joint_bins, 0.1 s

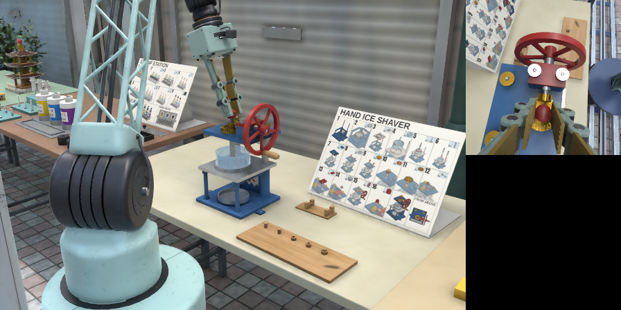R joints 58 27 102 -19 63 -47, 307 -614 312, -34 0 -94, 1 100 0, 26. Torso joints 31. Base. Camera -679 415 686, 65 -68 -35, -73 -68 -3

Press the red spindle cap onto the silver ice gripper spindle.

128 128 129 128 127 128 0 128 128 128 128
